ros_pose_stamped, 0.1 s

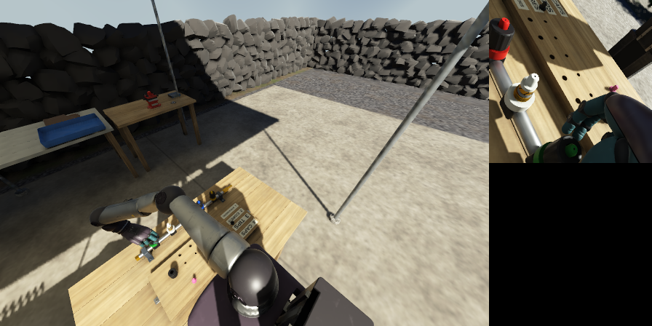R 565 170 71, -1 -1 -100, -84 -55 1, 44, tips 15 17 124, 24 76 125, 6 77 125, -10 41 63, -22 40 56. Base. Camera 2 95 884, 51 -53 -68, -72 -69 0
pose: {position: {x: 0.5652, y: 0.1702, z: 0.0712}, orientation: {x: 0.880, y: -0.476, z: -0.003, w: 0.006}}
gripper: {position: 0.0444}
thumb: {thumb_x: 0.0154, thumb_y: 0.0174, thumb_z: 0.1242}
index: {index_x: 0.0239, index_y: 0.0763, index_z: 0.1255}
middle: {middle_x: 0.0064, middle_y: 0.0773, middle_z: 0.1253}
ring: {ring_x: -0.0096, ring_y: 0.0413, ring_z: 0.0627}
little: {little_x: -0.0219, little_y: 0.0396, little_z: 0.0563}
base: {forward: 0.0000, left: 0.0000, turn_left: 0.000}

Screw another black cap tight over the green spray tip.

pose: {position: {x: 0.5648, y: 0.1696, z: 0.0723}, orientation: {x: 0.980, y: -0.198, z: -0.002, w: 0.012}}
gripper: {position: 0.0435}
thumb: {thumb_x: 0.0153, thumb_y: 0.0177, thumb_z: 0.1242}
index: {index_x: 0.0235, index_y: 0.0765, index_z: 0.1256}
middle: {middle_x: 0.0062, middle_y: 0.0769, middle_z: 0.1253}
ring: {ring_x: -0.0097, ring_y: 0.0415, ring_z: 0.0640}
little: {little_x: -0.0215, little_y: 0.0395, little_z: 0.0581}
base: {forward: 0.0000, left: 0.0001, turn_left: 0.001}
